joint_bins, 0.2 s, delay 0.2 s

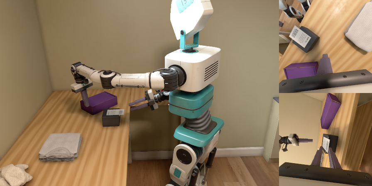R joints 75 13 -127 118 -21 -73 23, 422 99 112, 74 59 -32, -26 -20 -95, 26. L joints 86 27 -81 38 88 -91 5, 630 299 153, -2 -11 -99, 11 99 -11, 0. Torso joints 402. Base. Camera -554 1214 873, 57 -71 -41, -79 -62 -4

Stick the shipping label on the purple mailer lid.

106 127 129 97 92 139 138 51 128 128 128 128 128 128 128 0 127 128 128 128
